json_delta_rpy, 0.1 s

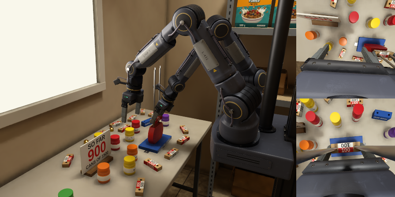R 481 2 151, 45 0 -89, 0 -100 0, 89. L 523 192 222, 12 0 -99, 0 -100 0, 107. Base. Camera -18 1068 626, 44 -85 -30, -89 -46 1

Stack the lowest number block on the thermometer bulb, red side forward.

{"right": {"position": {"x": 0.0, "y": -0.2, "z": -6.6}, "grip": 0.76}}
